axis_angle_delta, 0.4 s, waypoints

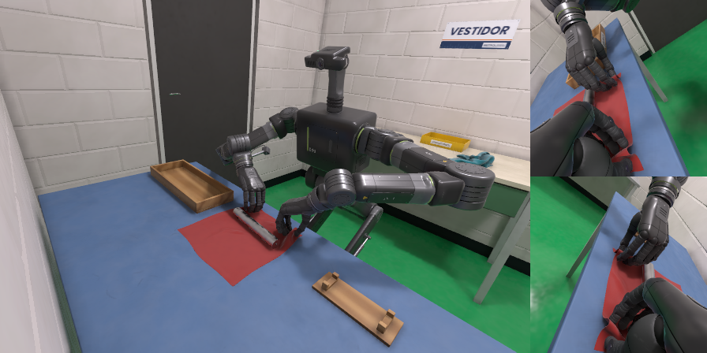R 474 21 816, 2 6 -100, 20 98 6, 15, tips 14 28 124, 21 58 126, 4 59 125, -12 59 122, -28 60 109. L 469 188 816, 2 -6 -100, -21 98 -6, 13, tips 15 -30 124, 21 -58 125, 4 -58 125, -13 -56 122, -28 -63 110. Base. Camera 980 582 1266, -63 -66 -41, -74 67 7

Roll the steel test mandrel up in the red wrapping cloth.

right position: 0.1 0.6 -0.3; rotation: 1.00 -0.09 -0.03 1.0; gripper: 0.3; thumb: 0.0 0.5 0.0; index: 0.0 -0.9 -0.1; middle: 0.0 -0.8 0.0; ring: 0.0 -1.0 0.0; little: 0.1 -1.0 0.0
left position: 0.1 -0.6 -0.2; rotation: -0.99 -0.14 0.08 1.0; gripper: 0.1; thumb: 0.0 -0.8 0.0; index: 0.0 0.9 0.0; middle: 0.0 0.8 0.0; ring: 0.0 0.8 -0.1; little: 0.0 1.0 -0.1
base: 0.0 0.0 0.0
